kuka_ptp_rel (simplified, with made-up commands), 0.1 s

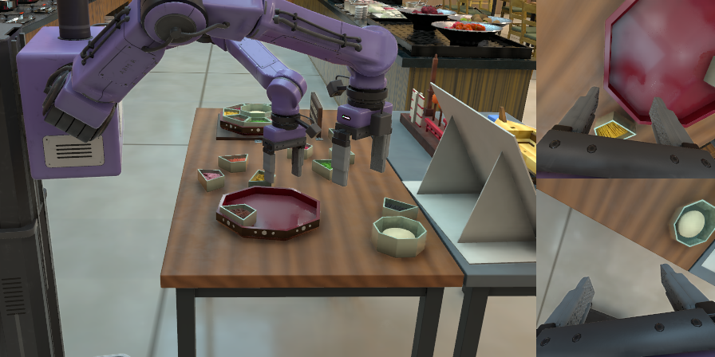R joints 147 35 18 85 114 86 -132, 549 -351 1028, 0 0 -100, 87 50 0, 94. L joints 107 15 62 89 86 80 -24, 503 23 876, 0 0 -100, -92 -40 0, 72. Torso joints 714. Base. Camera 175 -1286 1413, 20 90 -38, 98 -20 3

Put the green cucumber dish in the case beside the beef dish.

L: PTP_REL {A1 -0.52, A2 0.78, A3 -0.60, A4 -3.23, A5 0.60, A6 0.60, A7 -4.83}
